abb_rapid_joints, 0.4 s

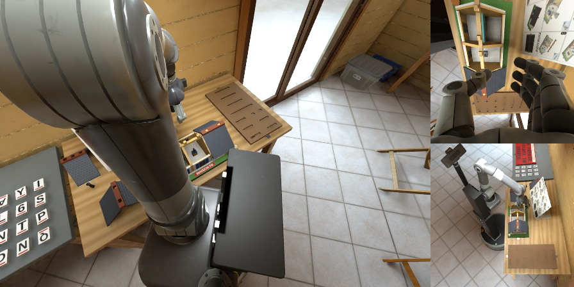R joints 81 -1 10 123 -15 63 -42, 201 -383 275, 5 -6 -100, 68 -73 8, 43, tips 0 -34 176, 30 32 178, 0 32 178, -30 32 178. Torso joints 768. Base. Head -80 57. Camera -48 87 811, 9 -54 -83, -99 -17 0
MoveAbsJ [80.7,-0.9,9.7,123.2,-14.7,62.6,-42.5], vmax, fine, tool0;
g_MoveTo 42.8;
Set_thumb [0.0,-34.0,175.9];
Set_index [30.3,32.1,178.3];
Set_middle [0.0,32.1,178.1];
Set_ring [-30.3,32.1,178.0];
Set_torso [768.3];
Set_base [0.0,0.0,0.0];
Set_head [-80.3,56.6];

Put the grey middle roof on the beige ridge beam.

MoveAbsJ [70.6,1.4,16.8,120.6,-16.4,62.5,-24.4], vmax, fine, tool0;
g_MoveTo 42.7;
Set_thumb [0.0,-33.8,175.8];
Set_index [30.3,32.2,178.3];
Set_middle [0.0,32.3,178.0];
Set_ring [-30.3,32.2,177.9];
Set_base [0.1,0.0,0.0];
